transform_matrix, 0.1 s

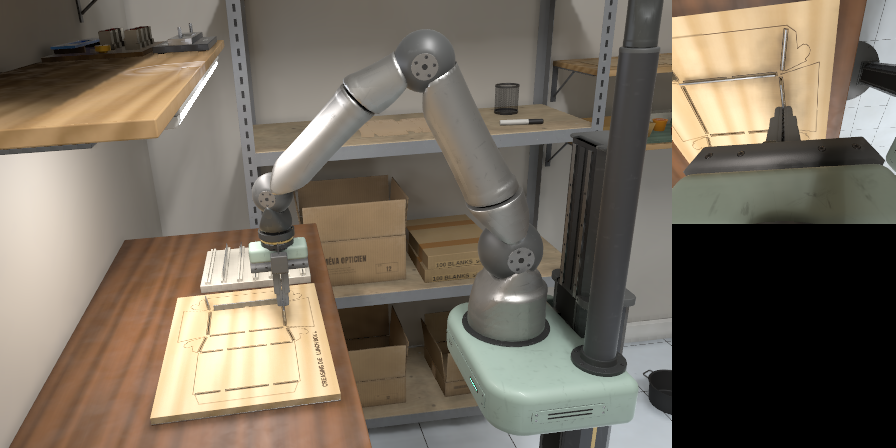R 468 -95 952, 0 0 -100, -100 -2 0, 1. Base. Camera 456 963 1515, -9 -93 -36, -99 12 -5
matrix: 0.019 -1.000 -0.003 0.468 -1.000 -0.019 -0.002 -0.095 0.002 0.003 -1.000 0.952; gripper: 0.001
base: 0.000 0.000 0.000

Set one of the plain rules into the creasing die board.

matrix: 0.019 -1.000 -0.003 0.468 -1.000 -0.019 -0.001 -0.095 0.001 0.003 -1.000 0.949; gripper: 0.000
